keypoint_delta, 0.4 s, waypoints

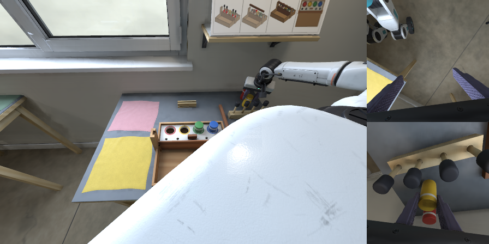R 398 479 589, 16 91 39, -93 0 37, 42. L -457 288 -124, 0 100 0, -74 0 -67, 128. Base. Head -42 50. Camera 550, 0 77 64, 100 0 0

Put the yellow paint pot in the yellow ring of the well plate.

R351467474485500511492500496 L500500500 B500500500
